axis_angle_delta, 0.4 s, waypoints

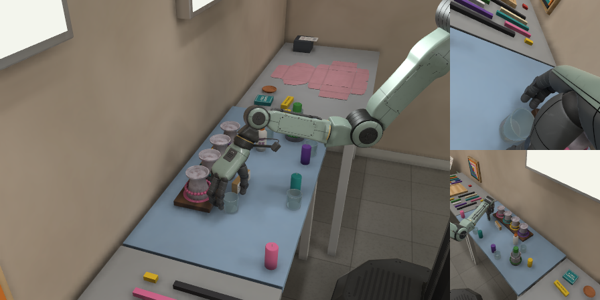R 606 389 874, -1 0 -100, 40 92 -1, 80, tips 20 6 149, 31 106 150, 8 105 150, -13 48 80. Base. Camera 151 1353 1699, 38 -77 -52, -90 -44 -1

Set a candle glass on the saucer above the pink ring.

position: 0.0 0.0 -0.9; rotation: 0.37 -0.91 -0.17 0.2; gripper: 6.6; thumb: 0.0 1.0 0.0; index: 0.0 -0.8 0.0; middle: 0.0 -0.6 0.0; ring: 0.0 0.0 -0.2
base: 0.0 0.0 0.0
